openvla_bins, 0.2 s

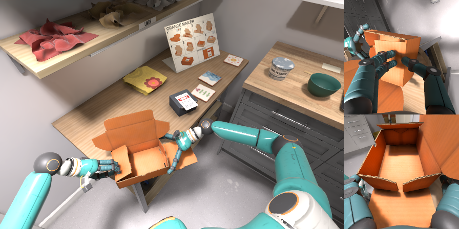R -49 174 818, -84 52 13, -35 -72 60, 126, tips 0 -93 133, 12 91 136, -12 89 138. L -232 227 722, 59 33 74, -73 60 32, 10, tips 0 8 141, 12 -21 148, -12 -17 146. Base. Camera 1582, 2 -65 -76

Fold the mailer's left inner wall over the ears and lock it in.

128 128 128 128 128 128 255 128 130 129 128 125 130 128 128 128 129 133 134 129 134 123 68 128 133 129 128 127 128 128 126 128 128 128 128
